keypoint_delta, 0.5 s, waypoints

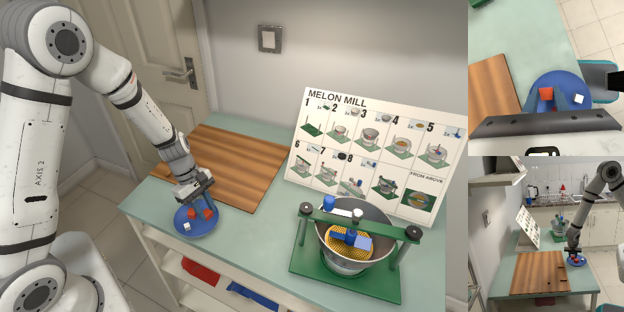R -135 664 506, 28 93 -25, -68 0 -73, 29. Base. Camera 693, -6 66 75, 100 8 0

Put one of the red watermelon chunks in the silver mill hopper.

R533451497494499488494499501 B500500500
